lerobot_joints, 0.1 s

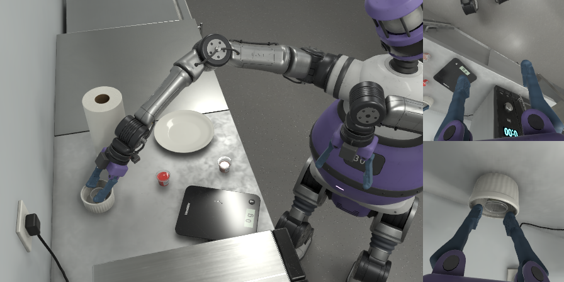R joints -63 137 28 54 -69 36 -147, 696 -594 59, 56 -29 -78, 46 89 0, 43. L joints 127 7 -96 75 -54 98 -111, 444 -9 259, 0 0 -100, 0 100 0, 100. Torso joints 179. Camera 1167 77 1050, -59 -36 -72, -53 85 0
{"right_j1.pos": -63.0, "right_j2.pos": 136.5, "right_j3.pos": 28.2, "right_j4.pos": 54.3, "right_j5.pos": -68.6, "right_j6.pos": 35.6, "right_j7.pos": -146.6, "right_grip.pos": 43, "left_j1.pos": 126.8, "left_j2.pos": 6.6, "left_j3.pos": -96.3, "left_j4.pos": 74.9, "left_j5.pos": -54.1, "left_j6.pos": 97.9, "left_j7.pos": -111.3, "left_grip.pos": 100, "t1.pos": 179.0}

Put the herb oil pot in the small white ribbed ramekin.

{"right_j1.pos": -63.8, "right_j2.pos": 136.8, "right_j3.pos": 28.3, "right_j4.pos": 53.6, "right_j5.pos": -68.3, "right_j6.pos": 35.8, "right_j7.pos": -147.0, "right_grip.pos": 41, "left_j1.pos": 126.8, "left_j2.pos": 6.4, "left_j3.pos": -96.4, "left_j4.pos": 74.5, "left_j5.pos": -54.2, "left_j6.pos": 98.0, "left_j7.pos": -111.4, "left_grip.pos": 100, "t1.pos": 178.8}
